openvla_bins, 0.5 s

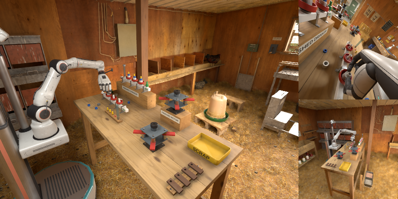R -394 -54 1512, 3 93 37, 46 32 -83, 10, tips 19 43 156, 27 85 156, 9 64 89, -15 61 79, -31 60 72. Base. Camera 1522, 0 -91 -41

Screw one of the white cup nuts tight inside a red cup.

128 128 129 128 128 128 31 122 108 136 126 144 134 128 128 128 128 127 129 127 128 129 128 128 128
